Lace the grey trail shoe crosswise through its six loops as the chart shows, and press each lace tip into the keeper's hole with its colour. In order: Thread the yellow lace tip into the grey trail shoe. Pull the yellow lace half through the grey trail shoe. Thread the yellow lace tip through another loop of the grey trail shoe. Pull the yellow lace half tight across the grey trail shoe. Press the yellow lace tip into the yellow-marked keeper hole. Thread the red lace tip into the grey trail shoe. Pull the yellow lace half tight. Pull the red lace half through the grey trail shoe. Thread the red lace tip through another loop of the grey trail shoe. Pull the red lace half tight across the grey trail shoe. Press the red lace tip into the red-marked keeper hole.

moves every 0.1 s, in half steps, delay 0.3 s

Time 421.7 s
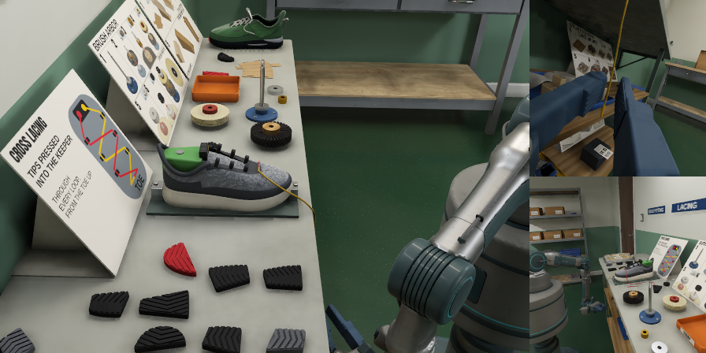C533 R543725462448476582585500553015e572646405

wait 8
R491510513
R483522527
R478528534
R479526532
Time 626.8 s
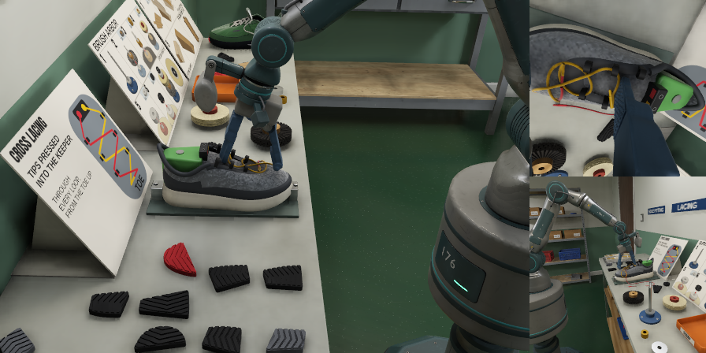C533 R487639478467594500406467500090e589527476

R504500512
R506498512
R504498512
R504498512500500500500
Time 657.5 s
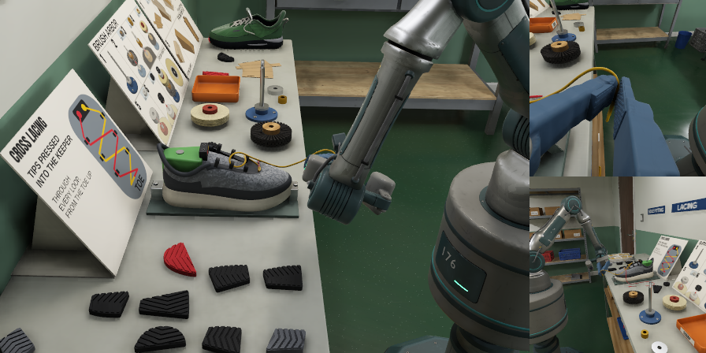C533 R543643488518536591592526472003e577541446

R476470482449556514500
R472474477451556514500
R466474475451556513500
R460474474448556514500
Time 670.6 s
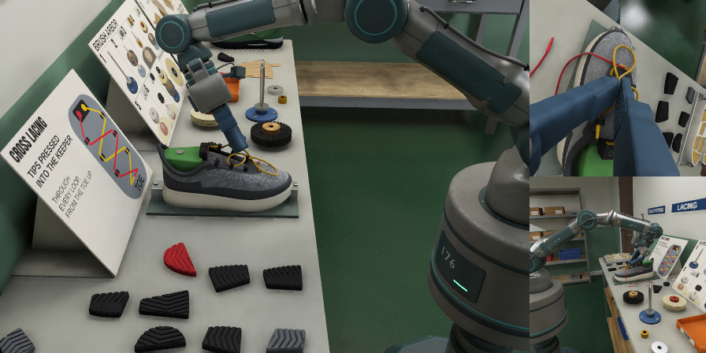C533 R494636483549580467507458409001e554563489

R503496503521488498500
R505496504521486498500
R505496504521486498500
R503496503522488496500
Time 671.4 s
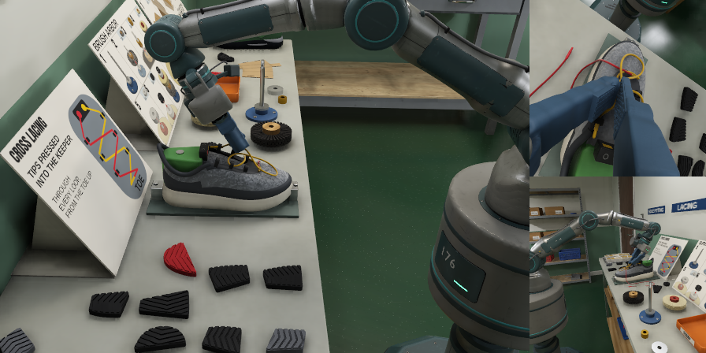C533 R494636485555583492518479404001e552564482

R503496503521488498500
R503496505520486498500
R503496503519484500500
R503496503519484500500
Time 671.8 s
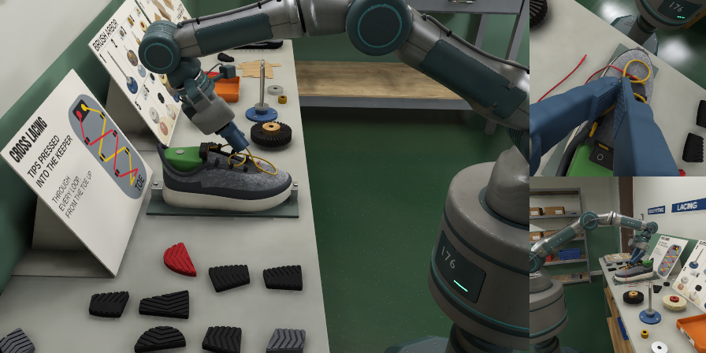C533 R494635485556582511527494404001e552564476

R504494501521482501500
R503496503521482501500
R503496503518484502500
R502496505519484500500
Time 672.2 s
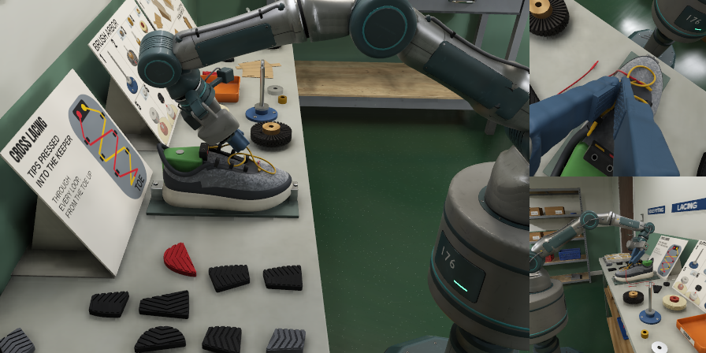C533 R494635487554579529538508408001e552564471

R501494503519484500500
R501496503519484500500
R503496503519484500500
R503496503519482500500
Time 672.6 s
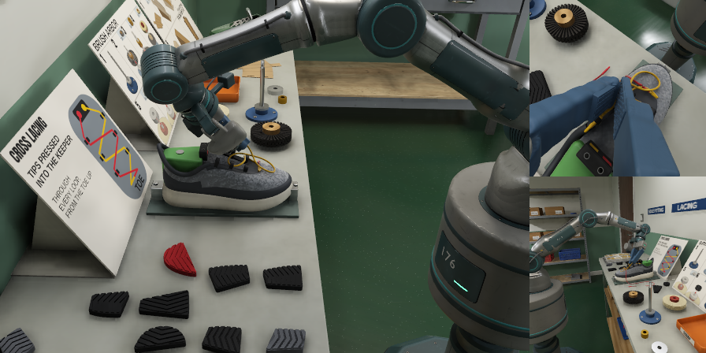C533 R494635488549574547549521415001e554561466

R501494503518482502500
R499496502518482504500
R499496502518482504500
R499496502516482504500
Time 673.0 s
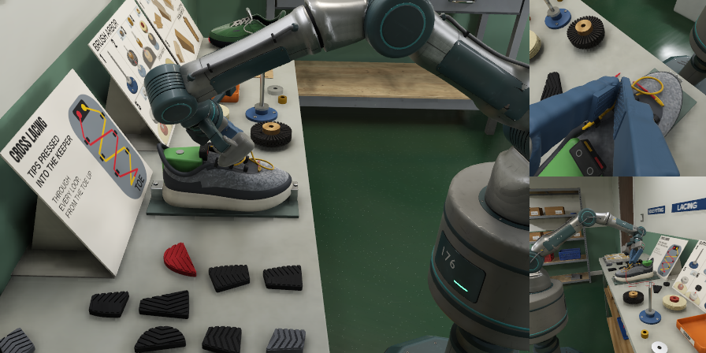C533 R494635489542566562559532426000e556560462

R500496504516482504500
R500496504516480504500
R499496502516480504500
R499496502516482504500
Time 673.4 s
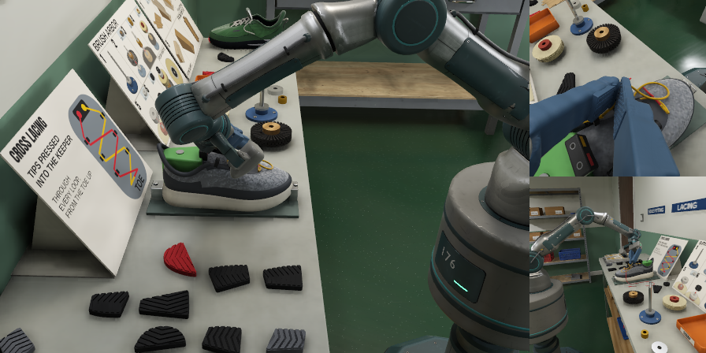C533 R493634489531558575567543439000e558557458

R499498502517482505500
R498496504516482504500
hold
R502496501502496501500
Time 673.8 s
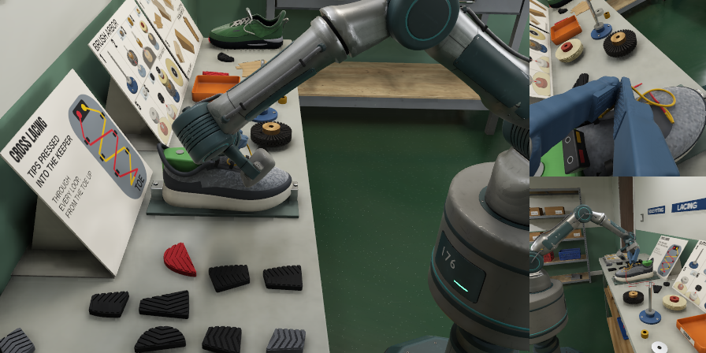C533 R493634490518549585573551455000e561554455

hold
R503498499
hold
R500498500498500504500
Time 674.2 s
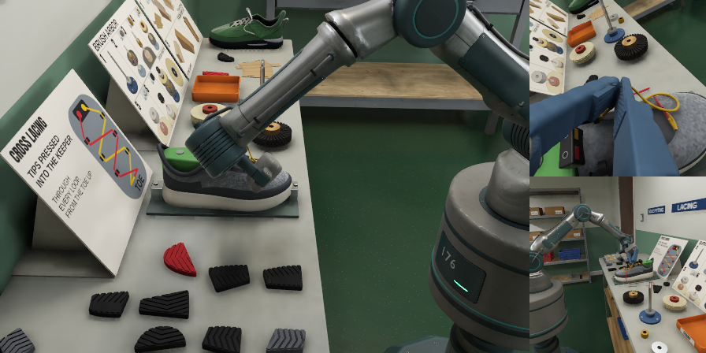C533 R492634491510544589576555465000e563553453

R497498501497500507500
R497498501497500507500
R497500503497500507500
R495498502499500508500
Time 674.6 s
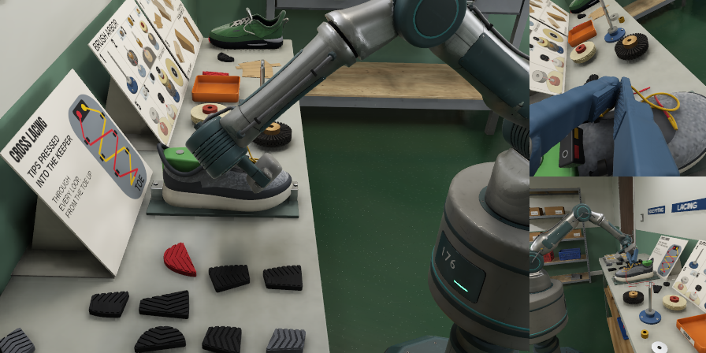C533 R492634491509544589575556465000e563552453

R497496503499500508500
hold
hold
hold
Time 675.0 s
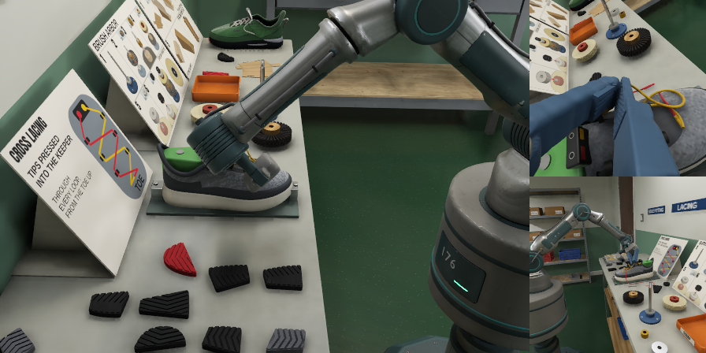C533 R491634491507546589572559464000e563552454

hold
hold
hold
R499500502494500508500
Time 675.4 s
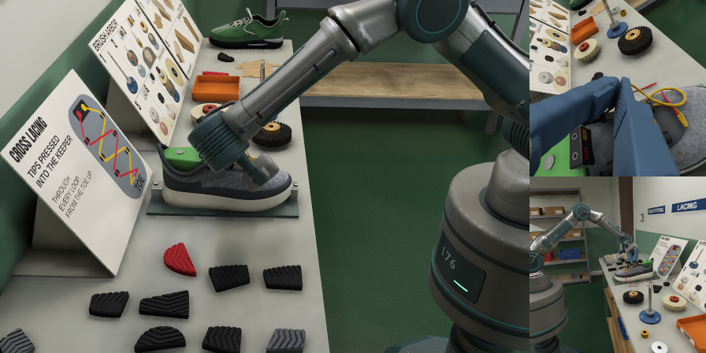C533 R491634491506546588571560463000e564551454

R497502501489502517500
R499502502486504518500
R497504501486506518500
R496502500487506516500
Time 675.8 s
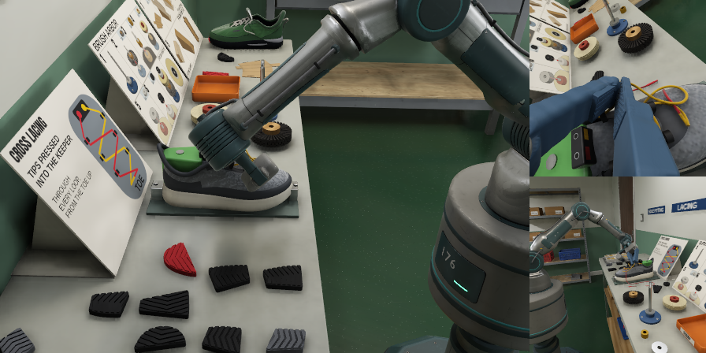C533 R490635492504549587568562462000e564550455

R496502500488506514500
R498500499
R501498498497500503500
hold
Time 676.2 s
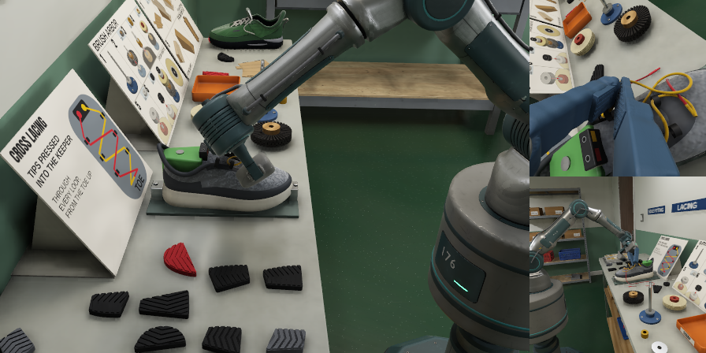C533 R489636492501558582558566453000e566547457

hold
R502498501
hold
hold
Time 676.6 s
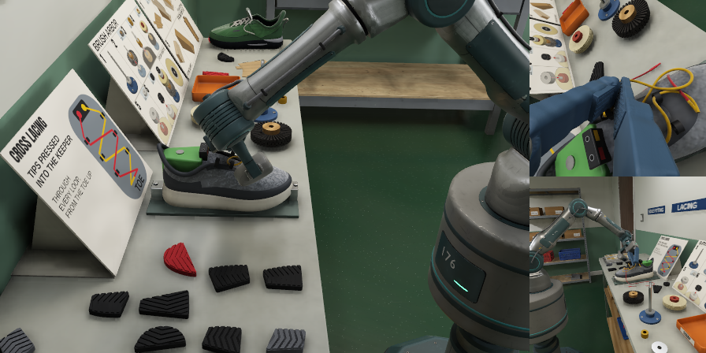C533 R489636492500560580556566451000e567546458

hold
R503498499500500500514
R503498499500500500511
hold
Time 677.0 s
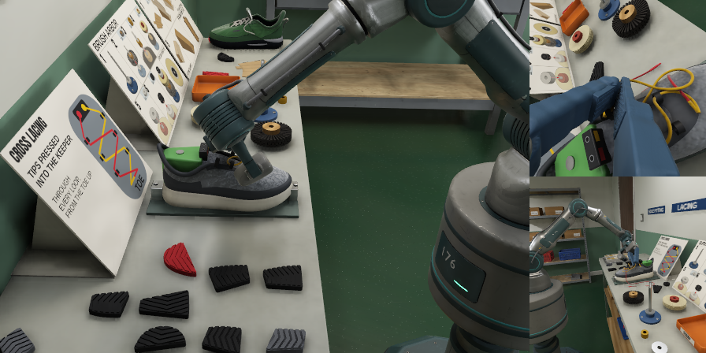C533 R489636492500560580556566451000e567546458

hold
hold
hold
R503496499
